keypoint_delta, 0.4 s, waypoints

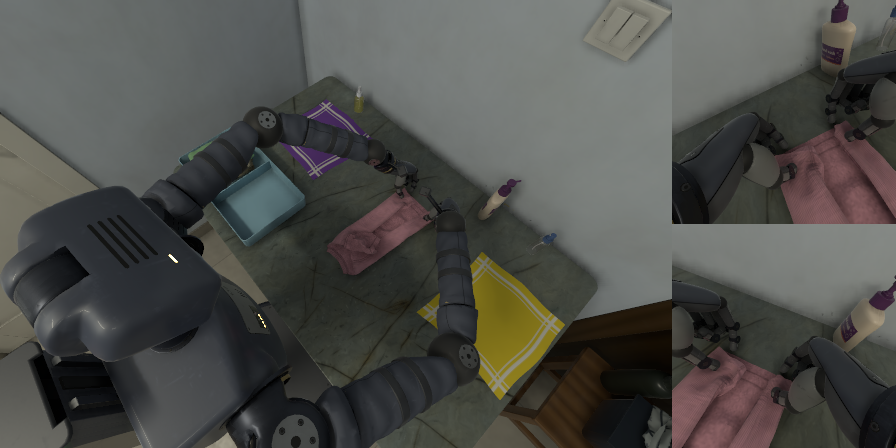R 286 855 454, -27 93 26, 76 4 65, 14, tips 15 26 124, 15 67 125, 6 43 75, -10 40 66, -22 39 59. L 219 856 537, 17 93 -33, -83 -5 -55, 14, tips 15 -26 124, 16 -67 125, 6 -43 75, -10 -40 67, -22 -40 59. Base. Camera 876, -2 90 44, 100 2 0

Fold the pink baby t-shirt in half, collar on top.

R499503501496500497503500503t500500500i500500500m500500500r500500500l500500500 L501508497495499498503499503t500500500i500500500m500500500r500500500l500500500 B500500500
